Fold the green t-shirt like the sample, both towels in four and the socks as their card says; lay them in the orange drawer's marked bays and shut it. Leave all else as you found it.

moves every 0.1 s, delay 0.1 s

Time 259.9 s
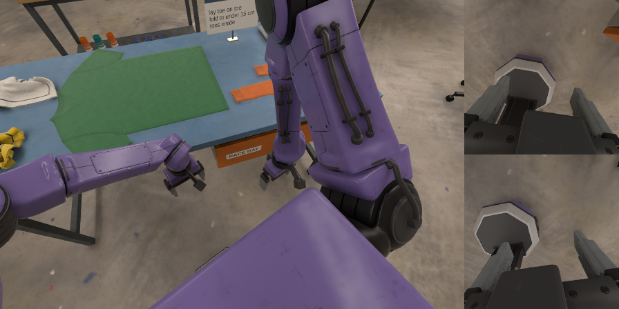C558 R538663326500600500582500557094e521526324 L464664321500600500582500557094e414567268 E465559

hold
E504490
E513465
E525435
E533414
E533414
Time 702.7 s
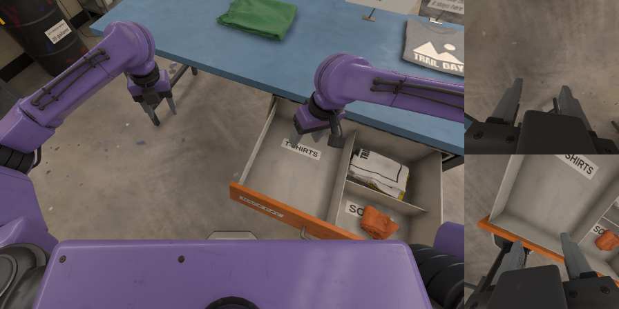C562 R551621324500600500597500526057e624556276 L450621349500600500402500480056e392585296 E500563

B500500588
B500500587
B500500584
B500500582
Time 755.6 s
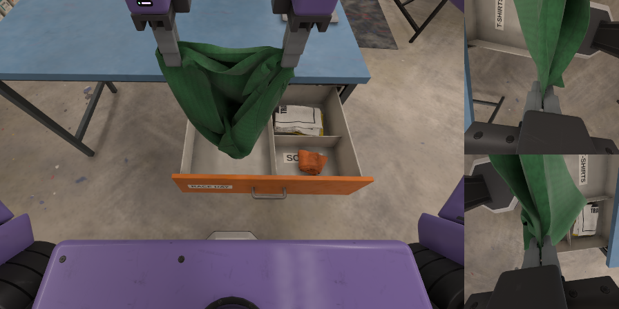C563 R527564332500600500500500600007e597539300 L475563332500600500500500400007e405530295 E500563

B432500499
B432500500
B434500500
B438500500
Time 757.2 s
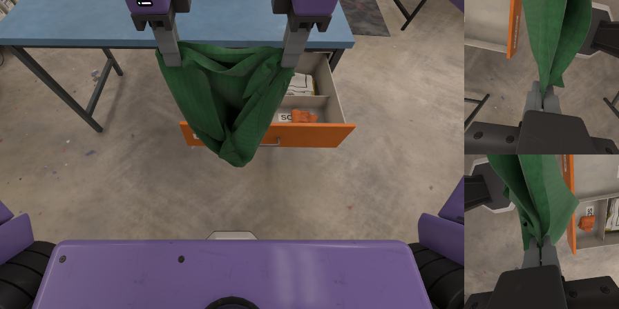C562 R527563332500600500500500600007e597539297 L475563332500600500500500400007e405530292 E500563

hold
hold
R500500499 L500500499
R500505499e500505500 L500505499e500505500
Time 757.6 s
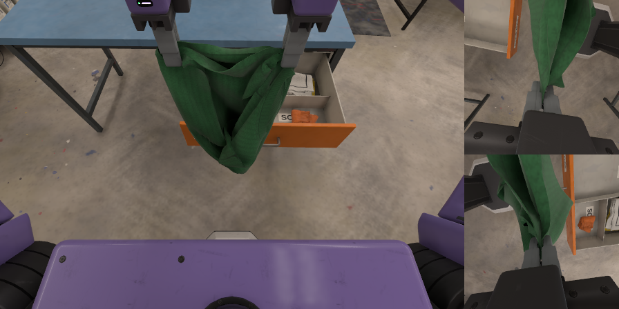C562 R527564332500600500500500600007e597539297 L475563332500600500500500400007e405530291 E500563

R500513500e500513500 L500513500e500513500
R500522500e500522500 L500522500e500522500
R500529501e501528501 L500529501e499527500
R500531500e501529501 L500531500e499528501
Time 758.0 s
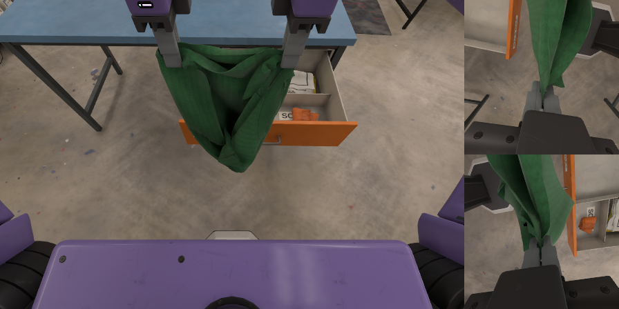C562 R527564332500600500500500600007e597538297 L475564332500600500500500400007e405529292 E500563

R500529500e501527501 L500529500e499527501
R500526499e500525500 L500526499e499525500
R500523499e500524500 L500524499e500524500
R500522499e500523500 L500522499e500524499
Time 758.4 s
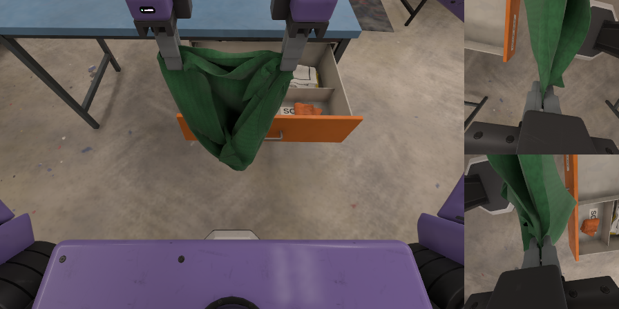C562 R527566332500600500500500600007e598539297 L475565332500600500500500400007e404530292 E500563

R500518500e498521499 L500518500e502522499
Le502515499
hold
hold
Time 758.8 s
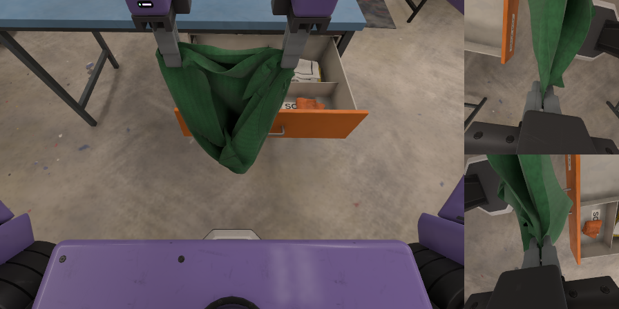C563 R527564332500600500500500600007e597539297 L475563332500600500500500400007e405530292 E500563

hold
hold
hold
hold
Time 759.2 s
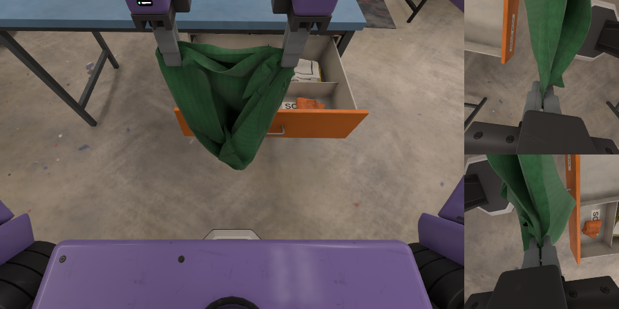C562 R527563332500600500500500600007e597539297 L475563332500600500500500400007e405530292 E500563

hold
hold
R500514499 L500514500
R501528499 L501528500
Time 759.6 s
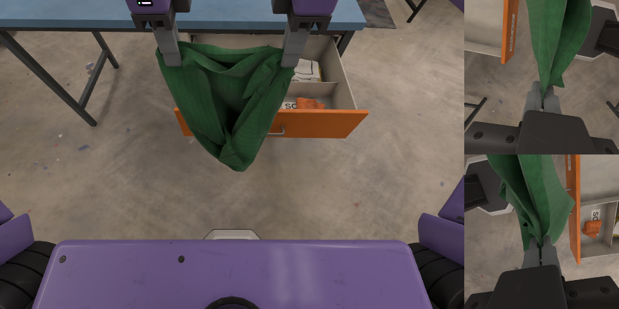C562 R527564332500600500500500600007e597539297 L475563332500600500500500400007e405530292 E500563

R501539500 L501539500
R502540501e510528506 L501541500500501500500
R501540500500501500500e509529506 L501541500
R501540499e508529505 L501540499e493523509
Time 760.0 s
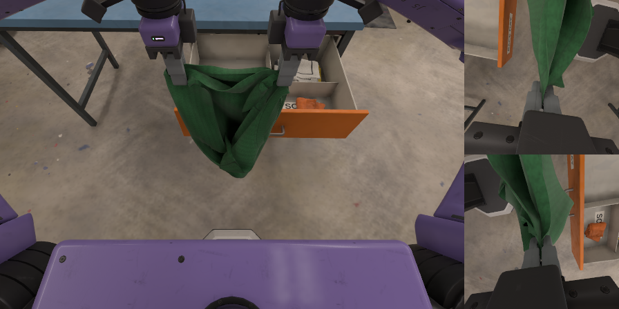C562 R527576332500600500500500600007e600546298 L475576332500600500500500400007e402535294 E500563

R501540499e507527504 L501540500e494523509
R501540500e507526503 L501540500e495523508
R501540500e506526502 L501541500
R502541499e505525501 L501541500500501500500
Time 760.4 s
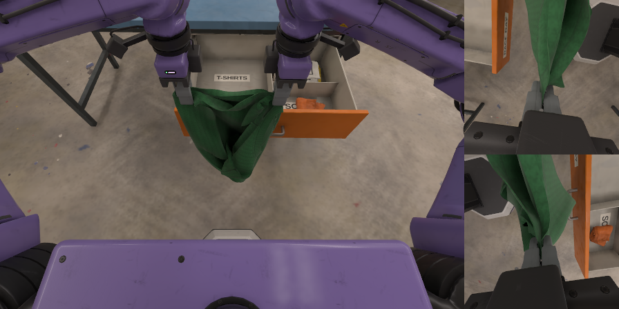C562 R527591331500600500501500600007e602556300 L476591332500600500499500400007e400543297 E500563

R502540499e505525500 L501541500
R501540499500501500500e504526500 L501540500
R501540500e505527499 L501540499
R501538500e504524499 L501538500
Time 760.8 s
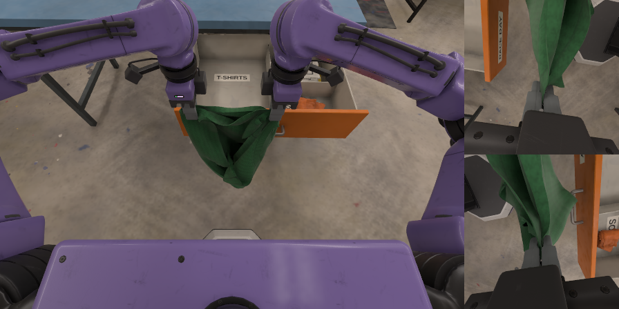C562 R528605331500600500502500600007e604564300 L476605332500600500498500400007e399550299 E500563

R501527499e503517498 L501527500e499513503
hold
L500502499
hold
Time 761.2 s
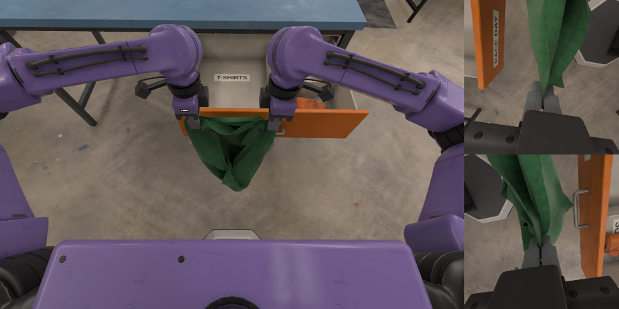C563 R528614331500600500502500600007e605571300 L477614332500600500498500400007e399555300 E500563

hold
hold
hold
hold
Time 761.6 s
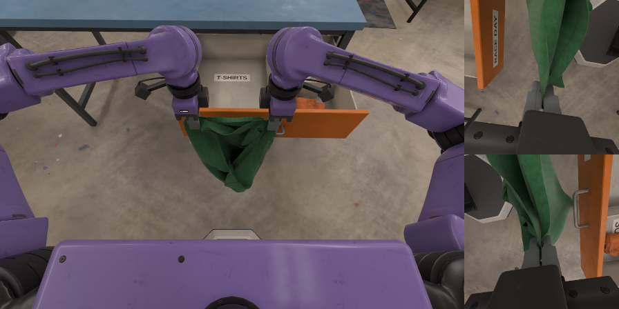C562 R528614331500600500502500600007e605571300 L476614332500600500498500400007e399555300 E500563

R500499501
hold
hold
hold
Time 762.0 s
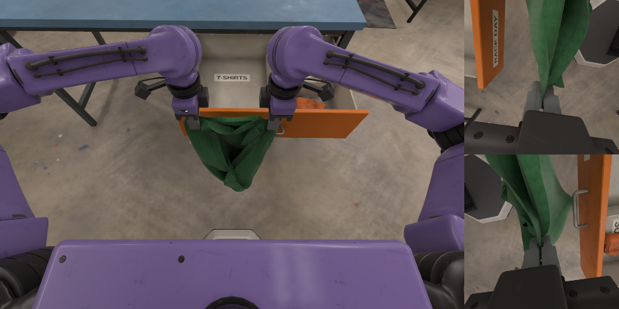C562 R528614332500600500502500600007e605571300 L476614332500600500498500400007e399555300 E500563

hold
hold
hold
hold
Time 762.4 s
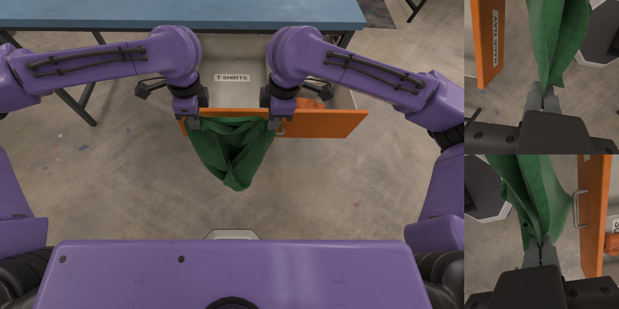C562 R528614332500600500502500600007e605571300 L476614332500600500498500400007e399555300 E500563

hold
hold
hold
hold
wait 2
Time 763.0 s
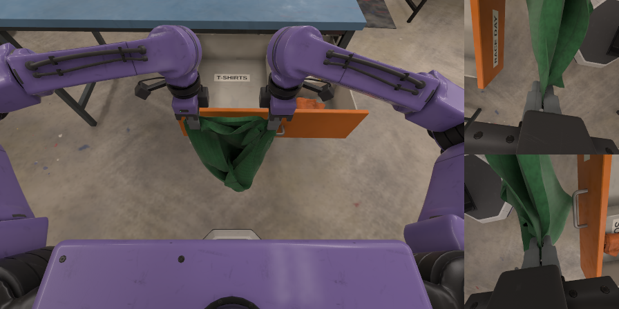C562 R528614332500600500502500600007e605571300 L476614332500600500498500400007e399555300 E500563

hold
hold
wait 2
B505500500
B515500500
